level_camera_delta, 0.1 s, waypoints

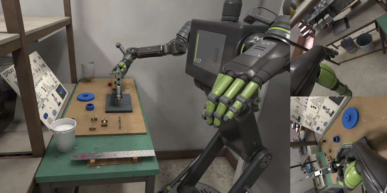R -133 361 1146, 12 1 -99, -70 71 -8, 4, tips 8 33 107, 28 59 108, 6 45 69, -10 42 62, -22 40 56. L 178 181 365, 0 100 0, 92 0 39, 96, tips 15 12 123, 21 -106 124, 4 -106 125, -13 -107 122, -28 -104 102. Base. Camera 534, 2 40 92, 100 -4 0

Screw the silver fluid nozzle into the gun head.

R500500500500500502496t508505497i494496497m500500499r500500500l501500499 L500500500 B500501500
